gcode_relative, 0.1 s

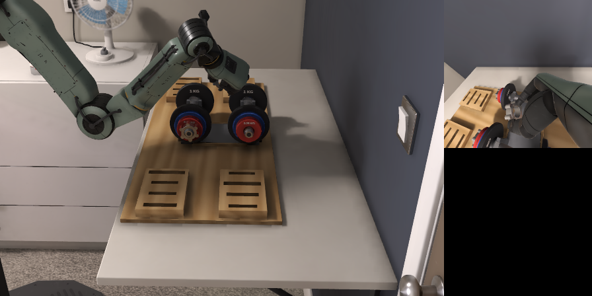R 592 -201 186, 16 72 -67, 83 -47 -30, 22, tips 19 27 149, 20 81 150, 8 55 76, -14 52 67. Base. Camera -144 -1385 738, 46 75 -48, 85 -52 1

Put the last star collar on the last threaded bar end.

G91 G1 X-8.2 Y-23.1 Z-1.7 A3.5 B-0.2 C-1.7 S6.3
